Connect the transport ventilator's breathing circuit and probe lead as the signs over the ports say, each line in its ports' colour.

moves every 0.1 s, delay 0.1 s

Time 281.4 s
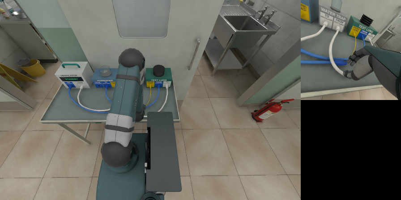C554 R478706370479597514547498588026t515526624i524567625m506567625e481570350 E410554

R500520497499499499500
R500515499
R500509500
hold
hold
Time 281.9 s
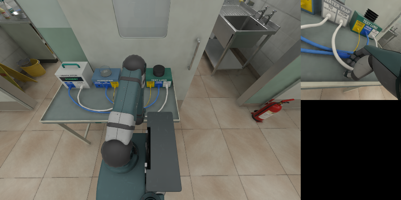C554 R478715368480597512545498589026t515526624i524567625m506567625e482579354 E410554

Rt500504500i500495500m500495500
hold
Rt500504500i500494500
Rt500504500i500494500m500495500
Ri500494500
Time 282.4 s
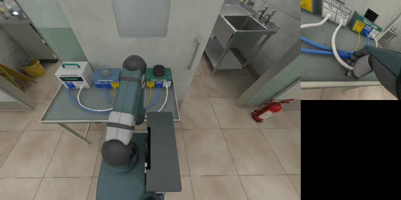C554 R478715368480597512545498589018t516530624i524563626m506563625e482579354 E410554

Rt500503500i500494499m500495500
Rt499503500i500494499m500495500
Rt499504500i500494500m500495500
R500501499i499494500m500495500
Rt499500499i499493499m500494499
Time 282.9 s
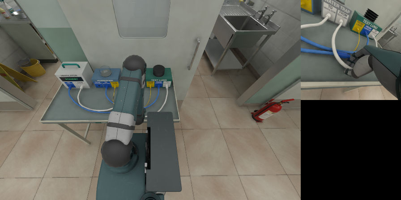C554 R478715368480597512545498589010t516532625i525556626m506558626e482579354 E410554

Rt499501499i499498499m500493499
Rm500493499
Rm500494499
Rt500506499i499496499m499497499
Rt500514497i498493498m499494497
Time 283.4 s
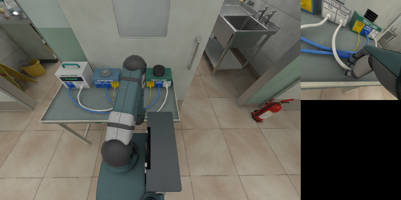C554 R478715368480597512545498589010t516528625i524554626m507553626e482579354 E410554

Rt501521494i498490497m498491495
Rt501524492i497488495m499489494
hold
hold
hold
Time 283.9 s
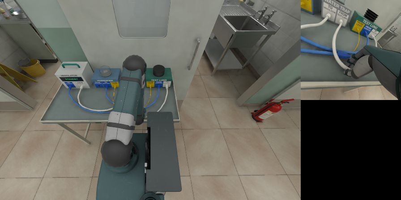C554 R478715368480597512545498589009t516529625i524552626m507553626e482579354 E410554

R499497501
R500492502
R504484503500501500500t501521494i497490496m498489495
R510480503500503500500t500515496i498492497m498492496
R520483503500506500500t500513497i498493498m498493497
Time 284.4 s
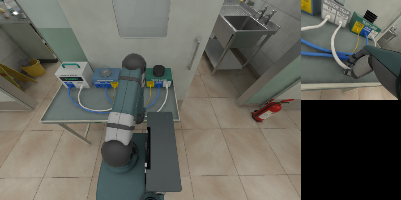C554 R478712368480597512545498589009t516529625i524553626m508554626e482575352 E410554

R528491503500508500500
R533497503500509500500
R533503502500509500500
R526511501500507500500m500493497
R518518501500505500500
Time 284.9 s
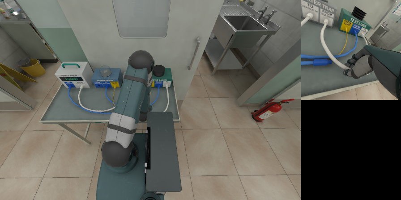C554 R492708370482597514557498582009t516528625i523552626m506554626e491570347 E410554

R510518500
R504513500
R501507500
Rm499493497
hold
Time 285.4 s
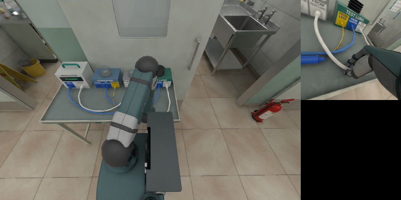C554 R496715371482597515560498580009t516528625i524552626m507553626e496578350 E410554

Rt500517495i499492497m499492496
Ri499493497
Rt500512497i499498499m500498498
Rt499503499i500511501m500508499
Rt499496499i500518501m500516500
Rt499495499i500516499m499515499
hold
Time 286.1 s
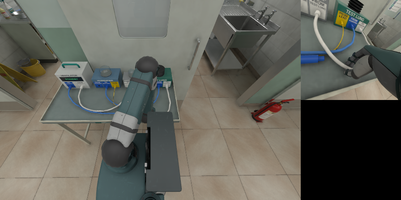C554 R496715370483597515560498580016t515530624i524560627m507561626e496578350 E410554

Ri499503499m500503499
hold
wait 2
R500499500
R500495500
R500490499
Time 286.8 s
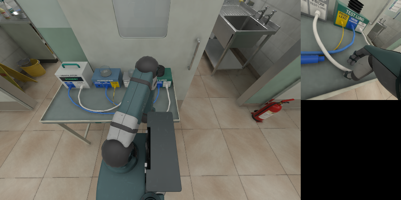C554 R496715370483597515560498580030t515524624i523569625m507570625e496578350 E410554

R500482499
R498476501500499499500
R492477505499494497500
R486482509497489495500
R481489511496485494500
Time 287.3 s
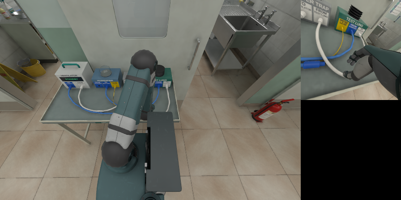C554 R494705372484598514556497583030t515524624i523569625m507570625e493568346 E410554

R479495512496484493500
R478498513496483493500
R478499513497483493500
R477499513497483493500
R477499512497483493500
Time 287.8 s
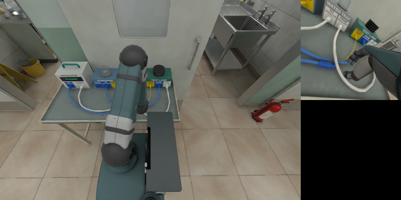C554 R486703377493600504532498595030t515524624i523569625m507570625e484563345 E410554

R478498512497484494500
R480498510498486494500
R483499509498488495500
R486499507498490496500
R490499505499493497500
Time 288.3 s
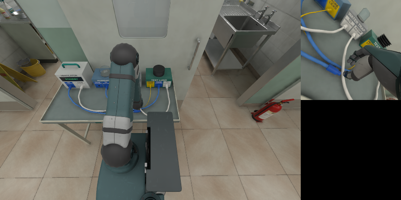C554 R476702382505600499504501600030t515524624i523569625m507570625e476562345 E410554

R493499503500496498500
R496500502500498499500
hold
hold
R500500499
hold
